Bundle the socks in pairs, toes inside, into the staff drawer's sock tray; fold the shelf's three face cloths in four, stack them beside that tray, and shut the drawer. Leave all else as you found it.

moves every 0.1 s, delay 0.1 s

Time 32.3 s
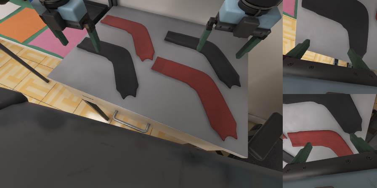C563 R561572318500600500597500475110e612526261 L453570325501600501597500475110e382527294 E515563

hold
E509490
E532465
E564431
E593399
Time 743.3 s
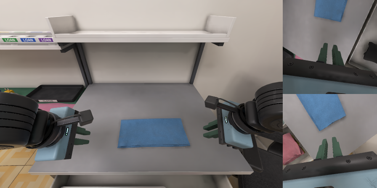C536 R555589309484590539527466590015e634552256 L458584302515588546506545411015e374546262 E500536

R501496503495509503500 L481487497496498499500e487491482
R500497504495509503500 L481488497496498500500
R500498504495510502503 L482489497497499500500
R499499504494512502500e493495509 L482489498498499500500
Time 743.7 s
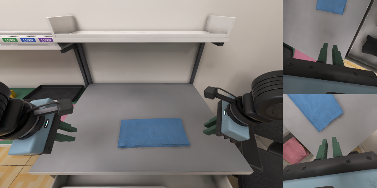C536 R556587311485593534542475587015e632551259 L449578301515590542509541409015e369543254 E500536

R499499505494513503500 L482489498498499501500
R499500505494513503500 L482490497498500502500
R499501506494514502503 L483491497498500502500
R499500507494514502500 L482491497498500502500
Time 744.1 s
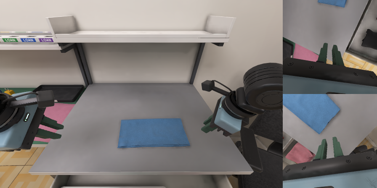C536 R555587313487595528558484580018e629550262 L442574300514591539509538408015e365542248 E500536

R498500508494514503500 L482491497
R497500509494513503500 L483491496498500501500
R497500508494513502503 L483492496
R497500508495513502500 L484494497498500502500
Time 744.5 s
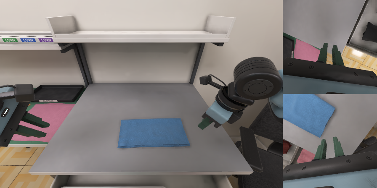C536 R554587316489597521574494567021e626550266 L434570298512592537508536407015e362542243 E500536

R497500508496511502500 L486495497
R498500507496509502500 L490495498499500501500
R498500505497507501500 L492496499
hold
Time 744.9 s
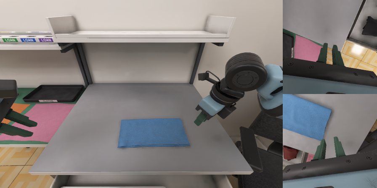C536 R553587320489598516584500554024e623551270 L428567297511593535507534406015e361542238 E500536

hold
L500500500
hold
R500500500500500501503
R499500501499502501500
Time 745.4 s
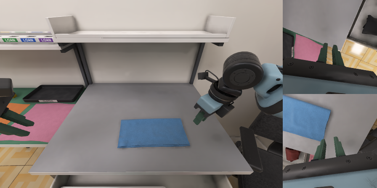C536 R553587320490598515586501552024e622551270 L427567297511593535507534406015e360542238 E500536

R497501503498505500500
R495502505497507500500
R494504505496509500503
R494507505495511500500e491498508
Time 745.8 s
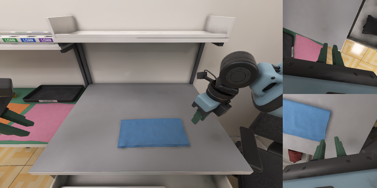C536 R552587321490599513589503546027e620551272 L427567297511593535507534406015e360542238 E500536

R493509505495512500500
R493509505495512500500
R494511504494512500504
R494512504494512500500
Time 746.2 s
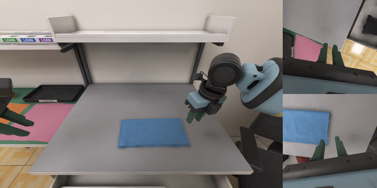C536 R549590323492599507595506530030e616551276 L427567297511593535507534406015e360542238 E500536

R494513504495512500500
R494515503496510500500
R495516503498509500500
R496517503499507500500
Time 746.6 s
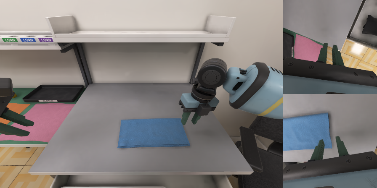C536 R546596325493600501599507513034e612553278 L427567297511593535507534406015e360542238 E500536

R496517502499505499500
R497515501500504499500
R498511501500503500500
R500506500
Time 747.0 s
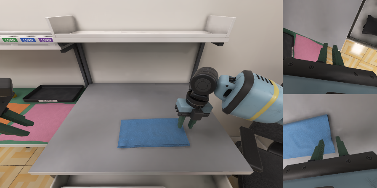C536 R545603326494600500600506504034e610557279 L427567297511593535507534406015e360542238 E500536

R500502500500501500500
hold
hold
R500501500
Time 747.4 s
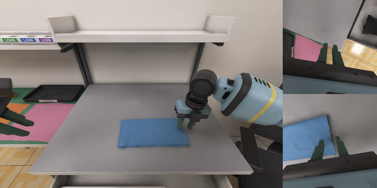C536 R545605326494600500600506502034e610558279 L427567297511593535507534406015e360542238 E500536

R500503500
R500505500
R499505501
R499505501
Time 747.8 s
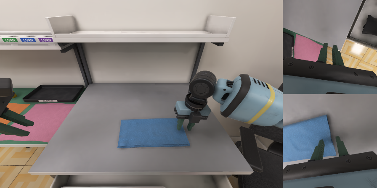C536 R544606326494600500600506502034e610558279 L427567297511593535507534406015e360542238 E500536

R499506500
R500506500500499500500
R500506500
R499506500
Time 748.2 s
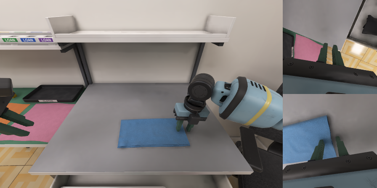C536 R544608326494600500600506503034e609559279 L427567297511593535507534406015e360542238 E500536

R499505500
R500500500
hold
hold
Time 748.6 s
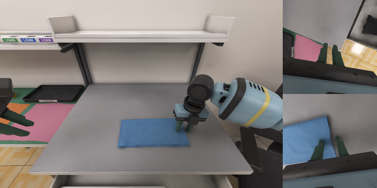C536 R544609326494600500600506503034e609560279 L427567297511593535507534406015e360542238 E500536

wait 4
R500501500
R500503500
R500504500
R499504500500500500495
hold
R496504500500500501493
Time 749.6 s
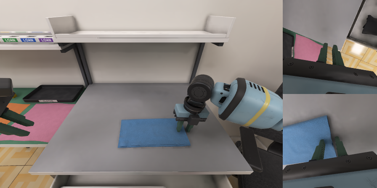C536 R544609326494600500600506503030e609560279 L427567297511593535507534406015e360542238 E500536

R495504500
R494503499500500501493
R494503499
R497503500500500500491
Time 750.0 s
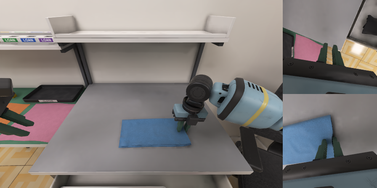C536 R543609326494600500600506503018e609560280 L427567297511593535507534406015e360542238 E500536

R497503500500500500491
R497504500500500500497
R497504500
R497504500
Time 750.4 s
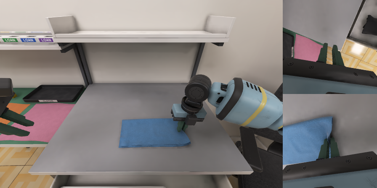C536 R542609326494600501600506503006e608560280 L427567297511593535507534406015e360542238 E500536

R497503500
R497503500
R498504499500500500490
hold
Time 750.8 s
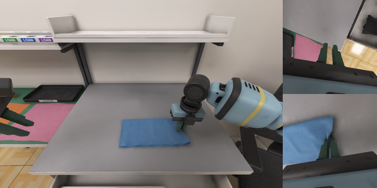C536 R541609326494600501600506503003e607560281 L427567297511593535507534406015e360542238 E500536

R500504499
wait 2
R499500499499500499500
R499496499
R498492499499500498500
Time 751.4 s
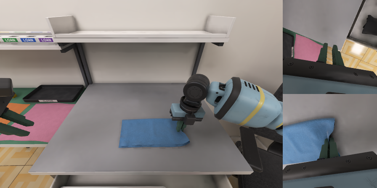C536 R541608326494600500600506503003e607560281 L427567297511593535507534406015e360542238 E500536

R497487499499500498500
R495484499500500498500
R493483499500500498500
R491483499500500498500
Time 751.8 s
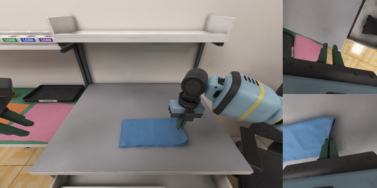C536 R539603326497600500600503503003e605558282 L427567297511593535507534406015e360542238 E500536

R491484500
R491485500500500499500
R491488500
R492490500500500499500
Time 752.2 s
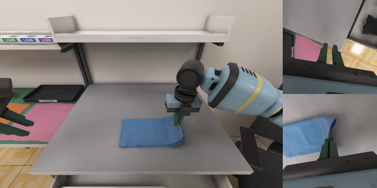C536 R535596325499600500600501503003e601554285 L427567297511593535507534406015e360542238 E500536

R494493500
R497496500500500499500
R499499500
hold
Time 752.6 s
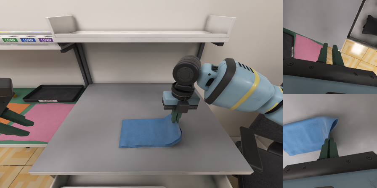C536 R533594325500600499600500503003e598552286 L427567297511593535507534406015e360542238 E500536

hold
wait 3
R498497500
R496494500500500501500
R493490500
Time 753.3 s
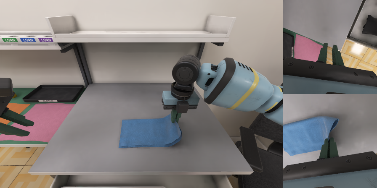C536 R532593325500600499600500503003e598552286 L427567297511593535507534406015e360542238 E500536

R492488500500500501500
R491486500500500501500
R490485500500500501500e493489503
R490484500500500501500e494487502
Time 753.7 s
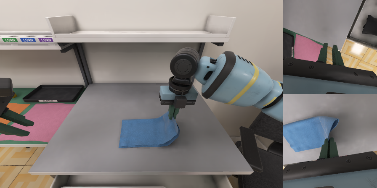C536 R529588325498600499600502503003e596550287 L427567297511593535507534406015e360542238 E500536

R490483500500500502500e494485502
R491483500e495482501
R491483500500500501500e494483501
R491483499500500501500
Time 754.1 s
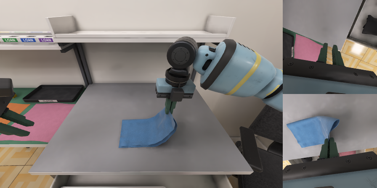C536 R525581325497600500600503503003e593544288 L427567297511593535507534406015e360542238 E500536

R491483499500500502500
R492483499
R492483499500500502500
R491483499
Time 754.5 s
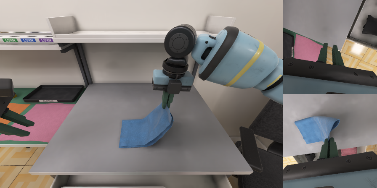C536 R521573325494600499600506503003e590539289 L427567297511593535507534406015e360542238 E500536

R492482499500500502500e494485500
R492482499500500502500e497481498
R492481499501500502500e496484498
R492482499500500502500e494488499
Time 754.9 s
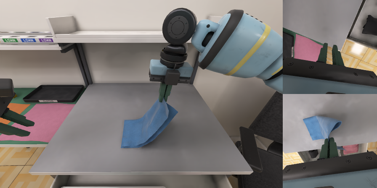C536 R518566325492600500600508502003e588534289 L427567297511593535507534406015e360542238 E500536

R493483499500500502500
R495482499500500502500
R495481498500500502500
R497482498500500502500
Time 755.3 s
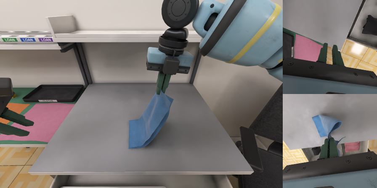C536 R515557324489599500599511502003e585529288 L427566297511593535507534406015e360542238 E500536

R498482498500500502500
R499482497500501502500e500486496
R500481494500501502500e502481494
R501481492500501503500e505485494
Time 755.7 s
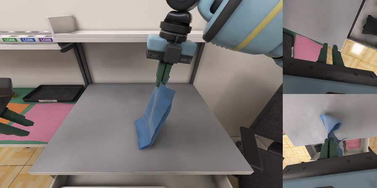C536 R514550323486599500599514502003e584524287 L427566297511593535507534406015e360542238 E500536

R500483490e505490495
R501487490500500502500
R501489489
R503490487499500501500
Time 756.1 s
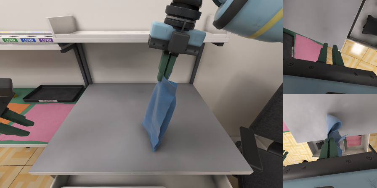C536 R514543319483599500599517501003e586520285 L427567297511593535507534406015e360542238 E500536

R505492485
R507494484
R506496485
R505497488
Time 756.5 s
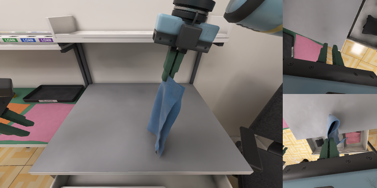C536 R517540312482598500598518501003e590519283 L427567297511593535507534406015e360542238 E500536

R504499490500500500500
hold
R501500498
hold
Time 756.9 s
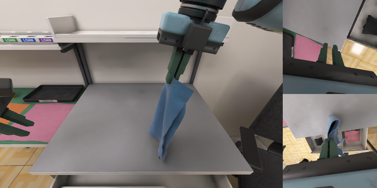C536 R518539309482598500598518501003e593518282 L427567297511593535507534406015e360542238 E500536

hold
hold
hold
hold
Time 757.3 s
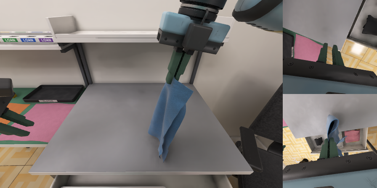C536 R518540309482598500598518501003e593518282 L427567297511593535507534406015e360542238 E500536

hold
hold
hold
hold
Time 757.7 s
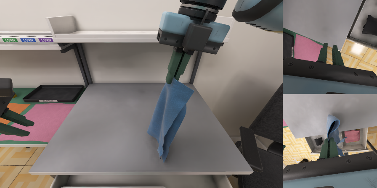C536 R518540309482598500598518501003e593518282 L427567297511593535507534406015e360542238 E500536

hold
hold
hold
hold
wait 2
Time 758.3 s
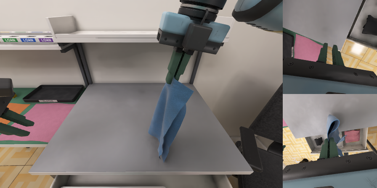C536 R518540309482598500598518501003e593518282 L427567297511593535507534406015e360542238 E500536

hold
hold
hold
hold
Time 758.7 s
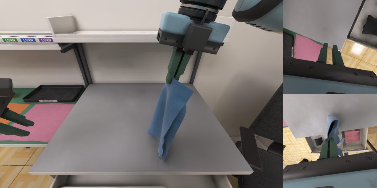C536 R518540309482598500598518501003e593518282 L427567297511593535507534406015e360542238 E500536

hold
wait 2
B498500500
B489500500
B474500500
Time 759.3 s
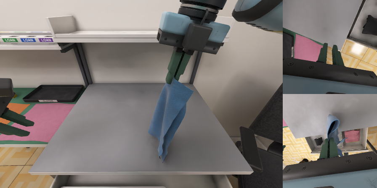C536 R518540309482598499598518501003e593518282 L427567297511593535507534406015e360542237 E500536

B462500500
R500497495 B460500501
B468500501
B484500500
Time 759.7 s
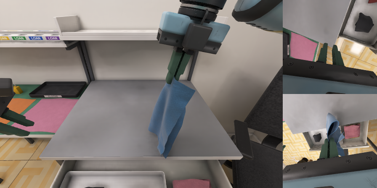C536 R518539309482598500598518501003e593519283 L427567297511593535507534406015e360542239 E500536

hold
hold
hold
hold
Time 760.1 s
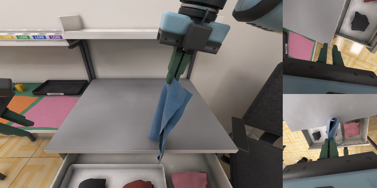C536 R518540309482598499598518501003e593518282 L427567297511593535507534406015e360542237 E500536

hold
hold
hold
hold
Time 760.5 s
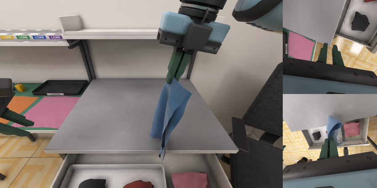C536 R518539309482598500598518501003e593518282 L427567297511593535507534406015e360542238 E500536

E499503
E490521
E476547
E464569
